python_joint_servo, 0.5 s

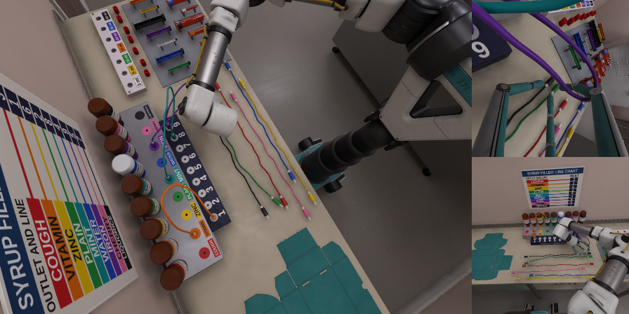R joints 85 51 -101 95 -124 109 13, 499 -433 49, -6 -69 -72, -85 -34 40, 35, tips 0 -23 200, 14 21 199, -20 12 200. Torso joints 392. Base. Camera 624 -15 784, -18 -20 -96, -88 48 7
arm.servo_j([1.487, 0.889, -1.761, 1.650, -2.166, 1.898, 0.233])
arm.gripper.move(0.035)
arm.move_thumb(0.000, -0.023, 0.200)
arm.move_index(0.014, 0.021, 0.199)
arm.move_middle(-0.020, 0.012, 0.200)
torso.move(0.392)
base.move(0.000, 0.000, 0.000)

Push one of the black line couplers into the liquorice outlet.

arm.servo_j([1.491, 0.888, -1.770, 1.650, -2.162, 1.887, 0.247])
arm.gripper.move(0.034)
arm.move_index(0.020, 0.014, 0.200)
base.move(0.000, 0.000, 0.001)
